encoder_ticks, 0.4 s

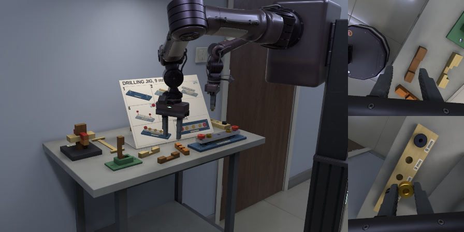R joints 97 43 -119 90 -65 4 120, 509 -250 949, 0 0 -100, -30 95 0, 25. L joints 102 67 -123 118 -68 -5 -124, 384 296 962, 0 0 -100, 99 13 0, 42. Torso joints 835. Base. Camera -233 1188 1322, 55 -80 -26, -82 -57 2
3147,2536,690,3076,1312,2098,3411,25,3213,2807,647,3388,1272,1986,638,42,835,0,0,2048

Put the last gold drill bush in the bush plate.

3186,2513,717,3213,1272,2080,3384,0,3213,2807,647,3388,1272,1986,638,42,835,0,0,2048
